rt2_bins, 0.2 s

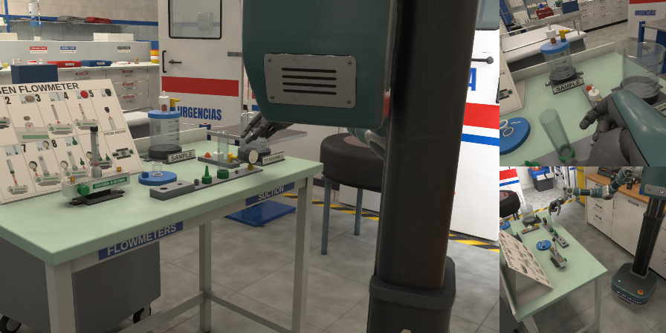R 380 -627 128, 62 38 -69, 55 -83 4, 26, tips 15 18 124, 15 75 126, 6 44 74, -10 41 66, -22 39 59. Base. Camera -107 652 395, 34 -91 -25, -93 -35 2

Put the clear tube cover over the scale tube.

0 139 123 108 141 116 116 186 128 128 128 128 128 128 128 128 128 128 128 128 128 128 128 128 128 128
